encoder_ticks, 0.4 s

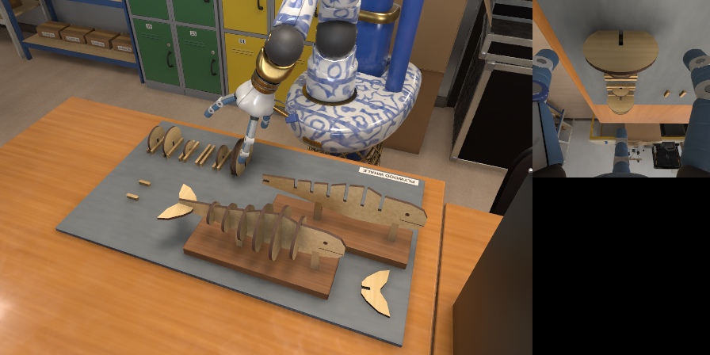R joints -28 11 -22 127 -31 44 46, 424 -61 122, 9 -42 -90, 94 -25 21, 142, tips 0 -83 146, 71 41 146, -71 41 147. Torso joints 407. Base. Camera 1045 424 686, -62 -41 -67, -55 84 -1
1735,2176,1798,3489,1699,2552,2571,142,0,-83,146,71,41,146,-71,41,147,407,0,0,2048

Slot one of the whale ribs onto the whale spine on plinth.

1745,2204,1792,3500,1692,2511,2577,136,0,-76,147,65,38,147,-67,38,147,407,0,0,2048
